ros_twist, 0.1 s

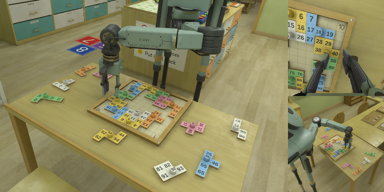R 643 -198 57, 0 0 -100, 3 -100 0, 40. Base. Camera 1390 178 603, -79 -24 -56, -34 94 8

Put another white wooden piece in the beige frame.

twist: {linear: {x: -0.020, y: -0.228, z: 0.001}, angular: {x: 0.00, y: 0.00, z: -0.23}}
gripper: {position: 0.040}
cmd_vel: {linear: {x: 0.000, y: 0.000}, angular: {z: 0.00}}
